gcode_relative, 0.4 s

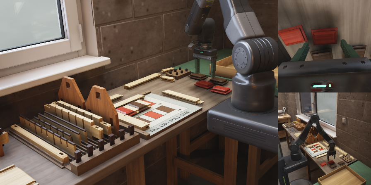R 435 -262 873, 0 0 -100, 99 -11 0, 85. Base. Camera -434 1043 1359, 67 -66 -35, -71 -70 -6

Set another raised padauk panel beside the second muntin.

G91 G1 X0.2 Y0.5 Z-33.9
